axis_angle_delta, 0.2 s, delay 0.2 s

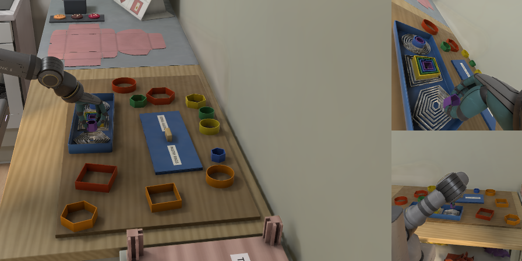R 465 -137 941, 0 -1 -100, 91 42 0, 22, tips 13 21 104, 18 55 105, 3 56 105. Base. Camera 517 -1439 1661, 17 85 -50, 98 -17 3

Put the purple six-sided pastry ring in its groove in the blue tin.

position: -0.6 0.8 -1.0; rotation: 0.11 0.11 0.99 2.3; gripper: 0.8; thumb: 0.2 1.1 -0.2; index: -0.1 -0.8 -0.2; middle: 0.0 -0.3 -0.1
base: 0.0 0.0 0.0
